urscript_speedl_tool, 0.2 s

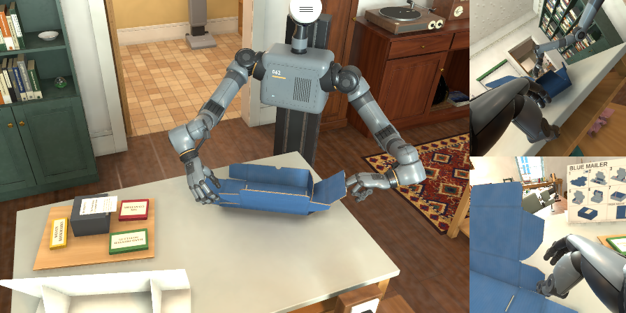R -56 939 1115, 64 77 -1, -14 10 -98, 44, tips 17 16 124, 26 77 125, 6 77 124, -15 77 121. L 424 993 1163, -50 87 -1, 87 50 0, 48, tips 17 -14 123, 26 -79 124, 6 -79 125, -13 -40 67. Base. Camera 1829, 1 58 81, 100 -1 0

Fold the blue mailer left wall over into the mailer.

speedl(in_tool([0.003, 0.012, 0.004, 0.00, 0.00, 0.00]), a=5) # right
rq_move(137) # right
set_thumb([0.000, 0.000, 0.000]) # right
set_index([0.000, 0.000, 0.000]) # right
set_middle([0.000, 0.000, 0.000]) # right
set_ring([0.000, 0.000, 0.000]) # right
speedl(in_tool([0.000, 0.000, 0.000, 0.00, 0.00, 0.00]), a=5) # left
rq_move(127) # left
set_thumb([0.000, 0.000, 0.000]) # left
set_index([0.000, 0.000, 0.000]) # left
set_middle([0.000, 0.000, 0.000]) # left
set_ring([0.000, 0.000, 0.000]) # left
set_base([0.000, 0.000, 0.00])
